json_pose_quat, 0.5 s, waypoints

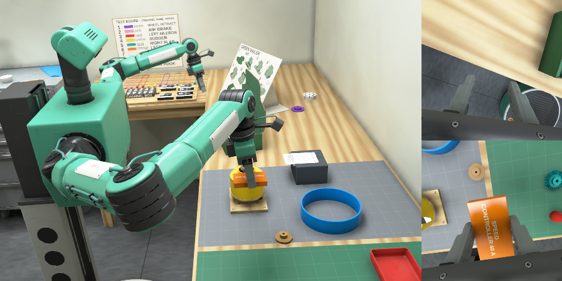R 528 -242 240, 13 0 -99, -1 -100 0, 49. L 395 720 162, 20 -9 -97, 20 -97 13, 47. Base. Camera 451 -1167 809, -2 90 -44, 100 -2 -7
{"right": {"position": [0.528, -0.242, 0.240], "rotation": [0.000, 0.998, -0.004, 0.067], "gripper": 0.049}, "left": {"position": [0.395, 0.720, 0.162], "rotation": [0.057, 0.988, 0.105, 0.097], "gripper": 0.047}, "base": [0.000, 0.000, 0.000]}

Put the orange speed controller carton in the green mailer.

{"right": {"position": [0.528, -0.238, 0.242], "rotation": [0.003, 0.998, -0.004, 0.067], "gripper": 0.044}, "left": {"position": [0.395, 0.724, 0.160], "rotation": [0.053, 0.989, 0.105, 0.092]}, "base": [-0.024, 0.127, 0.085]}
